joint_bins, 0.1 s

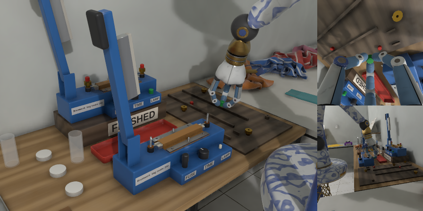R joints 8 18 48 125 -34 34 -92, 407 219 107, 22 7 -97, -89 42 -17, 11, tips 0 -14 146, 12 6 145, -12 7 146. Torso joints 469. Base. Camera -494 504 528, 90 -8 -43, -8 -100 3

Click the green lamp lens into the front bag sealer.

125 114 135 138 137 126 134 0 128 128 128 128 128 128 128 128 128 128 128 128 128
